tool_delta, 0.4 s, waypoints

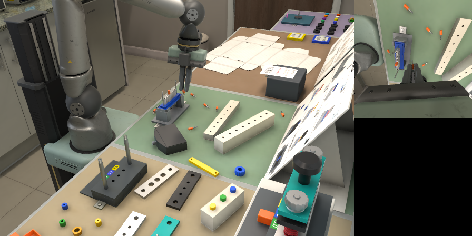R -6 513 985, -14 98 -16, 95 9 -29, 6. Camera 623, -3 54 84, 100 6 0

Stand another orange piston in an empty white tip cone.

R507478492499466513494
